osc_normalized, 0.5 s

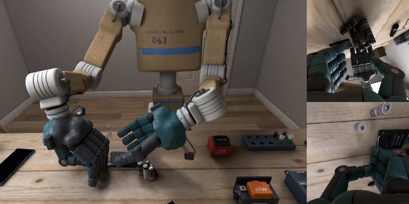R 655 -296 22, 15 17 -97, 7 98 18, 0, tips 0 30 144, 43 51 184, 14 51 184, -14 51 184, -43 51 184. L 634 -156 76, 9 -86 -51, 95 -7 30, 79, tips 0 54 180, 43 -51 184, 14 -51 184, -14 -51 184, -43 -51 184. Camera 1053 -69 461, -88 -2 -48, -1 100 -3

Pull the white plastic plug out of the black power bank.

[0.002, 0.028, 0.003, 0.000, 0.000, 0.000, 0.97, 0.000, 0.000, 0.000, 0.000, 0.066, -0.008, 0.000, 0.066, -0.008, 0.000, 0.066, -0.008, 0.000, 0.066, -0.008, 0.000, -0.003, 0.000, 0.000, 0.000, 0.000, -0.06, 0.000, 0.000, 0.000, 0.000, 0.000, 0.000, 0.000, 0.000, 0.000, 0.000, 0.000, 0.000, 0.000, 0.000, 0.000]
